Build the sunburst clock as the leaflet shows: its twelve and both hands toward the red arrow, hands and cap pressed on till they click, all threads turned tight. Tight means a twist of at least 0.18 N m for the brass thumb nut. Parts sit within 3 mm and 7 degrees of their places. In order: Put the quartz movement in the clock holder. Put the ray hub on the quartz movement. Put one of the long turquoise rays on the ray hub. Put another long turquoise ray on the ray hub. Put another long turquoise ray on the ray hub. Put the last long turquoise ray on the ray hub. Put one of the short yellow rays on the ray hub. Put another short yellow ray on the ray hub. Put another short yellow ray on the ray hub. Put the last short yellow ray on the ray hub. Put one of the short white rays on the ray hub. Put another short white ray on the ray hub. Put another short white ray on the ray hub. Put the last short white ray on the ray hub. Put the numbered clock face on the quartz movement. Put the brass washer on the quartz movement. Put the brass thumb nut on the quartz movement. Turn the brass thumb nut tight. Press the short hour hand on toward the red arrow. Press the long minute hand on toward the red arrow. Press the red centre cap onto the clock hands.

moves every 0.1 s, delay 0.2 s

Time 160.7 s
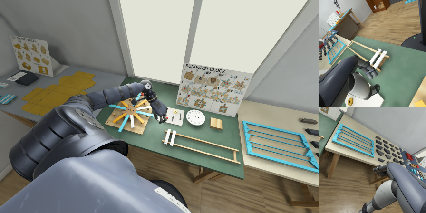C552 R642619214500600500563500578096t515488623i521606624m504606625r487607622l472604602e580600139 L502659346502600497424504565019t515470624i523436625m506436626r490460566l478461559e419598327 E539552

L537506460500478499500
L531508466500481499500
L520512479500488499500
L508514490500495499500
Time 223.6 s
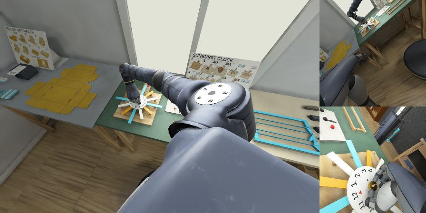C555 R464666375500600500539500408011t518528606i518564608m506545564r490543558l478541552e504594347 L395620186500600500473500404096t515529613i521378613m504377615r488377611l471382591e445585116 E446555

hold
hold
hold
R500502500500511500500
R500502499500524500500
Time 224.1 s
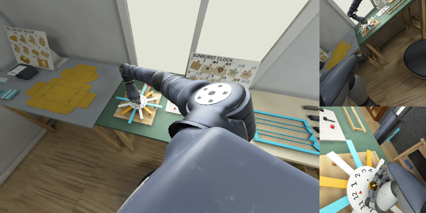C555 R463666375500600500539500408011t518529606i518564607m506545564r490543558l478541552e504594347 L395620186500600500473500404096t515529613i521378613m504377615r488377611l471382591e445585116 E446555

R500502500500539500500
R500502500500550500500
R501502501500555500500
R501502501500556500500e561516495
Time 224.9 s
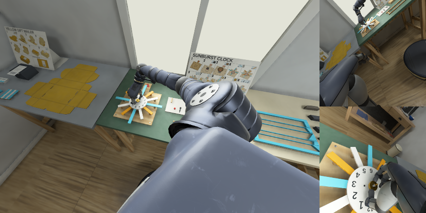C555 R463666375501600500434501425011t518528606i518564607m506545564r490543558l478541552e534603346 L395620186500600500473500404096t515529613i521378613m504377615r488377611l471382591e445585116 E446555

R500501500500554501500e534520471
R500501500500552501500e518533459
R501501500500552501500e506536456
R501501500501552500500
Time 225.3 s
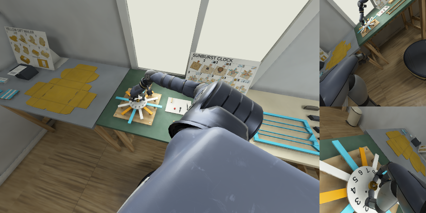C555 R463667376501600500400501496011t518528606i518564607m506545564r490543558l478541552e553608338 L395620186500600500473500404096t515529613i521378613m504377615r488377611l471382591e445585116 E446555

R501501500501553500500
R501501500500555500500
R501501500500557500500
R501501500501557499500
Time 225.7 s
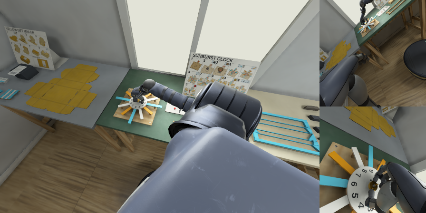C555 R464667376500600500424500565011t518528606i518564607m506545564r490543558l478541552e552622320 L395620186500600500473500404096t515529613i521378613m504377615r488377611l471382591e445585116 E446555

R501501499500557499500e445513475
R501501499500557499500e452502496
R501502499500557499500e457494513
R501501500500557499500e452490513
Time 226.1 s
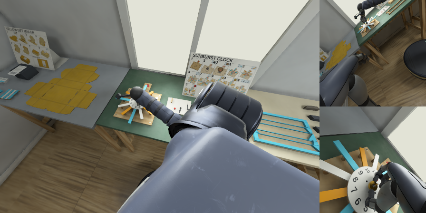C555 R464667375499600499496501600011t518528606i518564607m506545564r490543558l478541552e532632305 L395620186500600500473500404096t515529613i521378613m504377615r488377611l471382591e445585116 E446555

R501501500500549499500
R500501499500538499500
R500501499500524499500
R500501499500511499500
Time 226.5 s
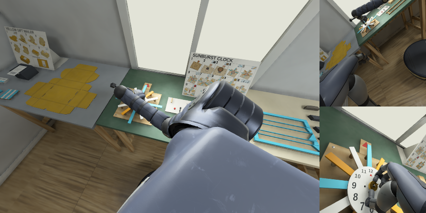C555 R465667375499600500567501574011t517528607i518564607m506545564r490543558l478541552e513629308 L395620186500600500473500404096t515529613i521378613m504377615r488377611l471382591e445585116 E446555

hold
hold
hold
Rt500501499i500498499
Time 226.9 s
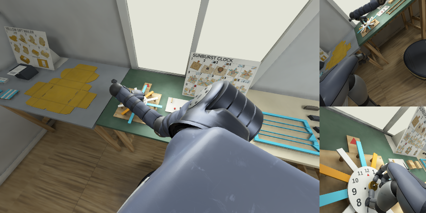C555 R464667375500600501582499557011t518528606i518564607m506545564r490543558l478541552e506627309 L395620186500600500473500404096t515529613i521378613m504377615r488377611l471382591e445585116 E446555

R500501499500497500500t500499500i500500501
R500500499500488500500t500498500i500502500
R500500500500476500500t500496501i500503500
R501500501500462500500t499496500i499503499e543509502
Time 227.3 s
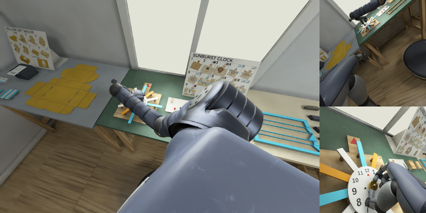C555 R464667375501600500581499559012t518528606i518565607m506545564r490543558l478541552e506627309 L395620186500600500473500404096t515529613i521378613m504377615r488377611l471382591e445585116 E446555

R501500502500451501500i499503500m500500501r500500501l500500501
R501499502499445501500m500499505r500499504l501498503
R500499501500444500500m500500506
R499499501500444500500m500500506r499500504l500499502e561485523
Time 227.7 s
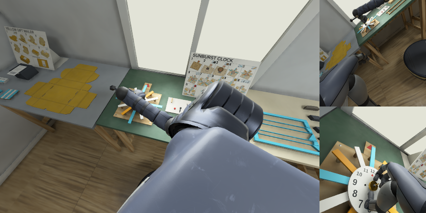C555 R465667375501600500542500591018t517524606i517568607m506545565r490543558l478541552e522630309 L395620186500600500473500404096t515529613i521378613m504377615r488377611l471382591e445585116 E446555

R499499501500444501500m500499505r500500502l500500502
R499498502500444501500r500500502l500500502
R499499501499444501500r500500502
R499499502499448501500m500500501r500500502l500500502
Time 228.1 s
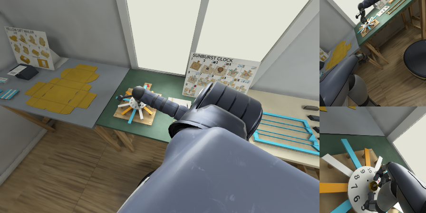C555 R464667375502600500462500593018t517524606i517569608m506544572r490542562l478539556e546625318 L395620186500600500473500404096t515529613i521378613m504377615r488377611l471382591e445585116 E446555

R499498502499453502500
R499498502499456501500r500499501l500500502
R499498502499457501500e494468531
R499498502500457501500r500499501e485475527
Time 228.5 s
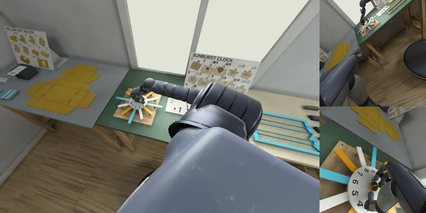C555 R464667375501600500409501541018t517524606i517569608m506543574r490542565l478539558e558609334 L395620186500600500473500404096t515529613i521378613m504377615r488377611l471382591e445586116 E446555

R500498503500456501500
R499498501499453501500
R498499499499450501500
R498499499499447500500
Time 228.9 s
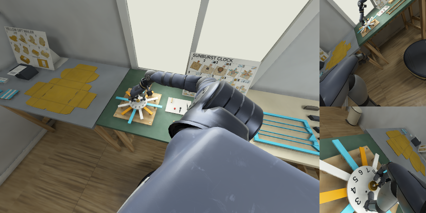C555 R464667376501600501402501479018t517524606i517569608m506543574r490541566l478539559e552599345 L395620186500600500473500404096t515529613i521378613m504377615r488377611l471382591e445585116 E446555

R498499499500444499500
R498498499500444499500
R499498499500444499500
R500498499500444499500
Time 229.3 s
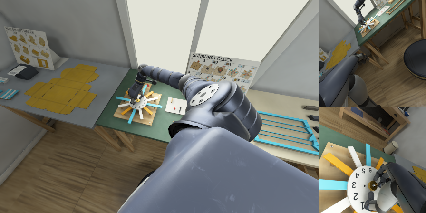C555 R463667375500600500445500417018t517524606i517569608m506543574r490541566l478539559e531600348 L395620186500600500473500404096t515529613i521378613m504377615r488377611l471382591e445585116 E446555

R501498499500451499500
R501498499500462498500
R501499500501476498500
hold
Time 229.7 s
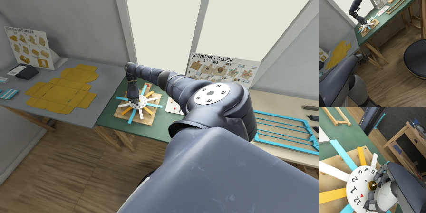C555 R463666375499600500519500402018t517524606i517569608m506543574r490541566l478539559e509594348 L395620186500600500473500404096t515529613i521378613m504377615r488377611l471382591e445585116 E446555

hold
R500500500500500500500t500501500i500499500
Rt501505500i501495500
R500500500500501500500
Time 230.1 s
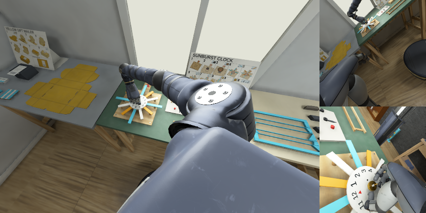C555 R463666375500600500539500408018t517524606i517569608m506543574r490541566l478539559e504593348 L395620186500600500473500404096t515529613i521378613m504377615r488377611l471382591e445585116 E446555

hold
R500500500500503500500t500502500i500498500
R500500501500512500500t500498500i500499500
R500500501500524500500t500506497i501491496m500500499r500500499l501500499
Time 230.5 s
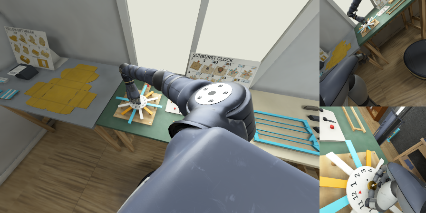C555 R463666375500600500538500408011t518528606i518565608m506543574r490541566l478539559e504593348 L395620186500600500473500404096t515529613i521378613m504377615r488377611l471382591e445585116 E446555

R500500501500538500500t501514493i503484491m500500497r500500497l501500497e531506506
R500500501500549501500t501517492i503483490
R501500502500554501500t501514494i503486492m500500497r500500497
R501500502500556501500t501513495i502486494m500500497r500500497l501500498
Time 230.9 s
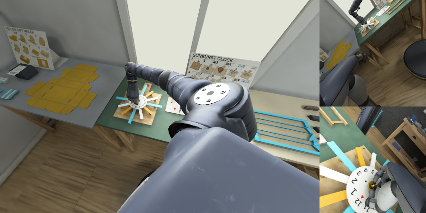C555 R463666375501600500497500400010t517529606i518563607m506543572r490541564l479539558e511595349 L395620186500600500473500404096t515529613i521378613m504377615r488377611l471382591e445585116 E446555

R501500502500556500500t502510496i501488495m500500497l501501498
R501501501500555501500t501508497i501490496m500500497r500500497l500501498
R501501501500553501500t501506497i502492496m500500497r500500497l500500498e554498491
R502501501500550501500t500503498i501494498m500500497l500500498
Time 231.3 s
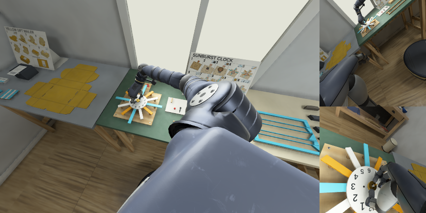C555 R463666376501600500426501433009t518529607i518563608m506543568r490540561l479540555e535600348 L395620186500600500473500404096t515529613i521378613m504377615r488377611l471382591e445585116 E446555

R501501501500546501500t500502498i500496498m500500497r500501497l500501498
R501501500500542501500t500501499i500497499m500501498r500501499e526499491
R501501500501539500500t499500499m500501500r499502500l500501500
R500501499500538500500m500500503r499501502l500500502
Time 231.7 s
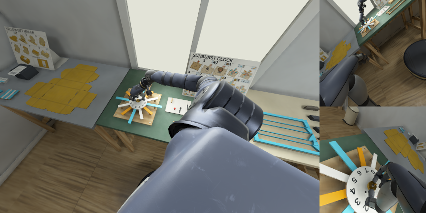C555 R464666376501600500400501498009t518529606i518564608m506543565r490541558l479541552e554599345 L395620186500600500473500404096t515529613i521378613m504377615r488377611l471382591e445585116 E446555

R500501499500539501500t500499500i500498499m500500504r500500503l500499503e505521481
R501501499500541501500i500498499m500500504r500499503
R501500499500547500500t501501500i500497499m500500502
R501500499500553499500t501503499i501496498m500500499r500500499l501500500
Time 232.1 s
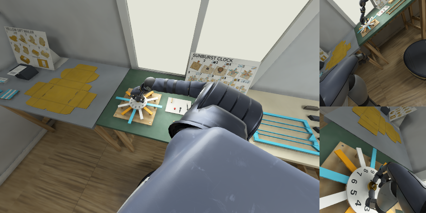C555 R464666375500600500414500552010t517528606i518563608m506544568r490542560l478540554e560603339 L395620186500600500473500404096t515529613i521378613m504377615r488377611l471382591e445585116 E446555

R501501499500556499500i501495498m500500497r500501498l501501498
R500501499500556499500i501496498
R500501499500556499500t500502499r500501498
R500501498500556499500t500501499i500497499e439518480
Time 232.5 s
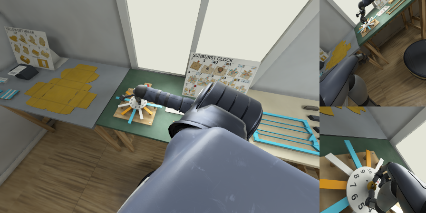C555 R465666376499600500474500597010t518529606i518563608m506544567r490542560l479541554e550619326 L395620186500600500473500404096t515529613i521378613m504377615r488377611l471382591e445585116 E446555

R499501498500557499500t500500499i500498499m500500501r500500501l500499501
R498501498500555499500m500500502r500499502l500499502
R498501498499544499500m500500503r500499503
R498501498499532499500t501502499i501497499
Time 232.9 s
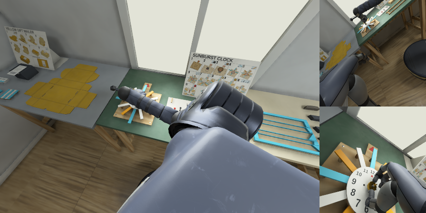C555 R465666375499600501553500585010t517528606i518563608m506544566r490542559l479540554e526628316 L395620186500600500473500404096t515529613i521378613m504377615r488377611l471382591e445585116 E446555

R499501498499518499500t501503499i501496498m501500500r500500499
Rt501504499i501495498m500500497r500501497l500501498
hold
Rt500502499m500500497r500501497
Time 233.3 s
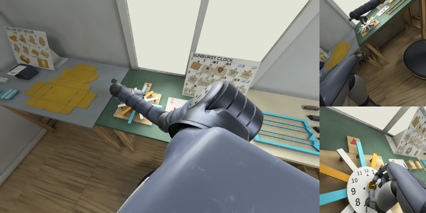C555 R465666375500600501582500558010t518529606i518564608m507544568r490541561l479540555e510626314 L395620186500600500473500404096t515529613i521378613m504377615r488377611l471382591e445585116 E446555

Ri500496498r500500499l500500499
Rt500501500i500499500m500500501r500500501l500500501
R500501500500497500500t500499500i500501500
R500501500500488500500t500497500i500502500e514502503
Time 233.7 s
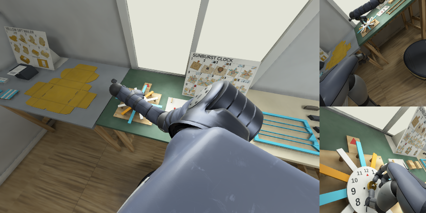C555 R464666374500600500582500558009t518529606i518564608m507544565r490542558l478541553e510626314 L395620186500600500473500404096t515529613i521378613m504377615r488377611l471382591e445585116 E446555

R500501501500476500500t500495502i500503500
R501500502500462500500t500495500i500504500
R501500502500451500500t500497500
R501500501500445500500t499499499m500500503r500499503l500500501e561495515
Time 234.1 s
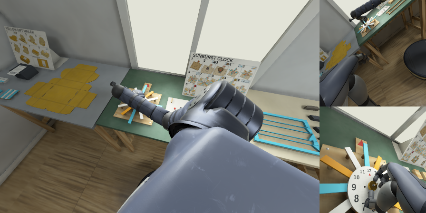C555 R464666375500600500565500576014t518526607i518567608m506544566r490542559l478541554e516627315 L395620186500600500473500404096t515529613i521378613m504377615r488377611l471382591e445585116 E446555

R500499501500444500500i499501500m500500505r500498503l500500502
R500499501499444500500m500500506r500498504
R499499502499444501500r500499503l500500502e553470528
R499499502500444501500m500500503
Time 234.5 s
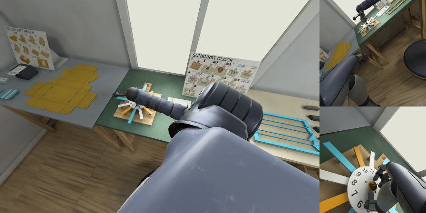C555 R464666375501600500492500600018t517524606i517569608m506544570r490540562l478541555e539625320 L395620186500600500473500404096t515529613i521378613m504377615r488377611l471382591e445585116 E446555

R499499501500445501500r500500502l501498503
R499499501499450501500r500500502
R499499502499457501500l500500501
R499499502499460501500l500500501
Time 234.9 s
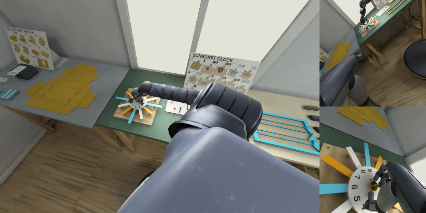C555 R464667375502600500422501563018t517524606i517570608m506544574r490540565l478540558e557611333 L395620186500600500473500404096t515529613i521378613m504377615r488377611l471382591e445585116 E446555

R499499502499461501500e493469526
R500498503500462501500e487476522
R500498504500461501500
R499499501499458501500
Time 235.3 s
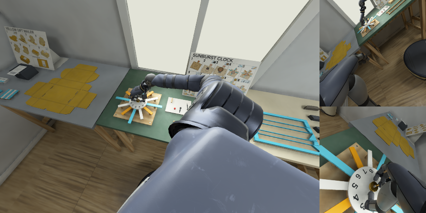C555 R464667375502600500400501509018t517524606i517570608m506544574r490540566l478539559e558597345 L395620186500600500473500404096t515529613i521378613m504377615r488377611l471382591e445585116 E446555

R498499499499454501500
R498499499500450500500
R498499499500446500500
R498500499500444499500
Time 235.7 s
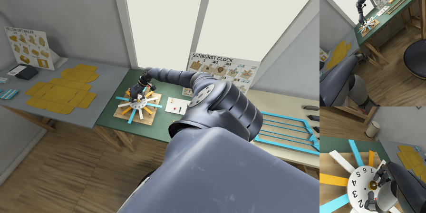C555 R464666376500600500415500448018t517524606i517570608m506544574r490540566l479539560e547597348 L395620186500600500473500404096t515529613i521378613m504377615r488377611l471382591e445585116 E446555

R499500499500444499500
R500499499500444499500
R501499499500445499500
R501498499501454498500
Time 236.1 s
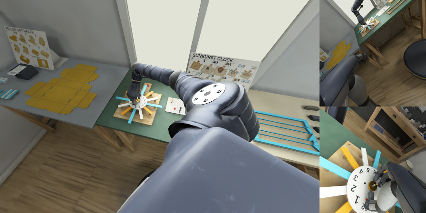C555 R463667375499600500478500402018t517524606i517570608m506544574r490540566l479539560e523596350 L395620186500600500473500404096t515529613i521378613m504377615r488377611l471382591e445585116 E446555

R501499500501466498500
R501500501501481499500
hold
hold
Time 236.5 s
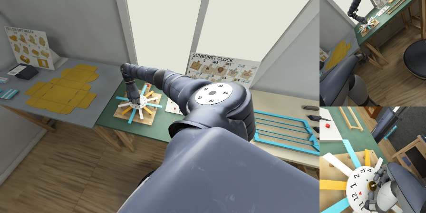C555 R463666375500600499537500407018t517524606i517570608m506544574r490540566l479539560e506592349 L395620186500600500473500404096t515529613i521378613m504377615r488377611l471382591e445585116 E446555

hold
Rt501503500i501496500
Rt501505500i501495500
R500500500500501500500i501495500
R500500500500503500500
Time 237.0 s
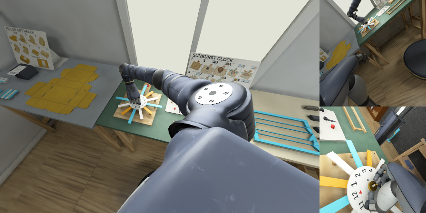C555 R463666375500600500539500408017t517524606i517569608m506544574r490540566l479539560e504592348 L395620186500600500473500404096t515529613i521378613m504377615r488377611l471382591e445585116 E446555

R500500500500512500500t499501499i500496498
R500500501500524500500t501510496i502488494m500500498r500501498l500500498e516500505
R500500501500538500500t502518491i504481488m500500497r500500497l501500497
R500500502500549500500t502517493i503483491m500500497
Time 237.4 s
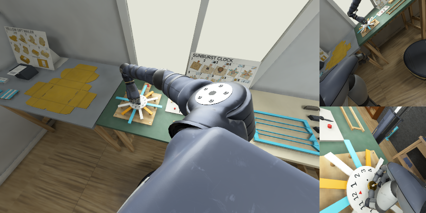C555 R463666375500600500532500405012t517528606i518565608m506544574r490540566l479539560e506593348 L395620186500600500473500404096t515529613i521378613m504377615r488377611l471382591e445585116 E446555

R501500502500555501500t502516493i503484492m500500497r500500497l501501497
R501500502500556501500t501513495i503486494m500500497r500500497
R501500501500556501500t501511495i502487494m500500497l500500498e563505497
R501500501500556501500t501508496i502489495m500500497r500500497l500500498
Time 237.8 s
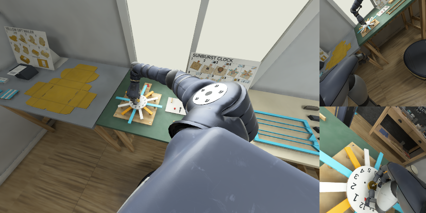C555 R463666375501600501468501405010t517529606i517564608m506544571r491540563l479540556e523596351 L395620186500600500473500404096t515529613i521378613m504377615r488377611l471382591e445585116 E446555

R501500501500553501500t501507497i502491496m500500497l500500498
R501500501500549501500t500505497i501493497m500500497r500500497l500501498
R501500501500544501500t500504498i501494498m500500497r499501498l500501498
R501500500500540501500t500503498e525494495
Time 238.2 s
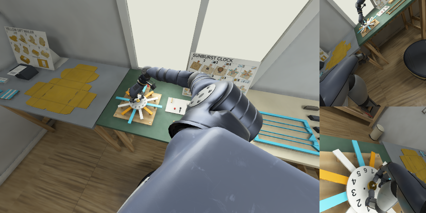C555 R463666376501600500410501457010t518529606i518564608m506544567r491540559l479540554e547596349 L395620186500600500473500404096t515529613i521378613m504377615r488377611l471382591e445585116 E446555

R500500499500538501500i501495498m500501498l500501499e519508488
R500500498500538501500t500501499i501496498m500501500r500502500e513526477
R500500499500541501500m500500502l500500501e506536470
R500500499500544500500r500501501
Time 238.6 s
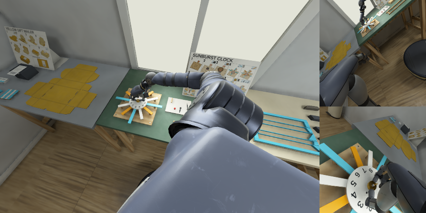C555 R464666376501600500401501516010t518529606i518564608m507544564r490541558l478541552e558595346 L395620186500600500473500404096t515529613i521378613m504377615r488377611l471382591e445585116 E446555

R500500499500549500500m500499502r500500502l501499502
R500500499501553500500i500495498m500500501
R500500499501556499500t500502498r499500500
R500500499500557499500t501503498m500501499r500500499l500500499
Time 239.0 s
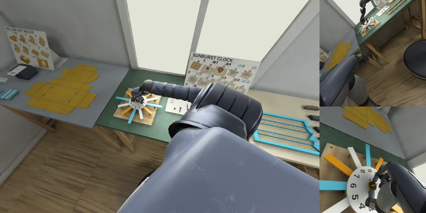C555 R464666375500600499430500572011t517528607i518564608m506544566r490542558l478541553e558611333 L395620186500600500473500404096t515529613i521378613m504377615r488377611l471382591e445585116 E446555

R500500499500557499500
R499500498500556499500
R498501498500556499500e436507486
R498501498499554499500
